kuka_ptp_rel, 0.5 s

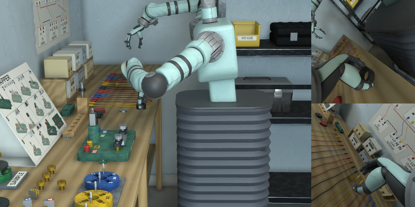R joints 90 121 -87 116 129 -55 3, 403 -444 217, 0 0 -100, 94 35 0, 39, tips 13 14 104, 20 65 106, 5 65 106. L joints 50 60 -54 129 105 -70 -8, 325 96 48, 0 0 -100, 13 99 0, 35, tips 13 -13 105, 20 -61 106, 5 -62 105. Torso joints 254. Base. Camera 129 2209 617, 6 -96 -26, -100 -6 -1

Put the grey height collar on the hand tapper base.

R: PTP_REL {A1 -0.02, A2 -0.09, A3 -0.07, A4 -0.16, A5 0.07, A6 0.03, A7 -0.14}
R: GRIP(39.0)
L: PTP_REL {A1 -7.42, A2 21.58, A3 11.61, A4 0.96, A5 8.80, A6 9.40, A7 -2.13}
L: GRIP(20.0)
L: SET_thumb({thumb_x 0.4, thumb_y -5.2, thumb_z -1.0})
L: SET_index({index_x -0.2, index_y 1.9, index_z -0.9})
L: SET_middle({middle_x 0.1, middle_y 1.8, middle_z -0.1})
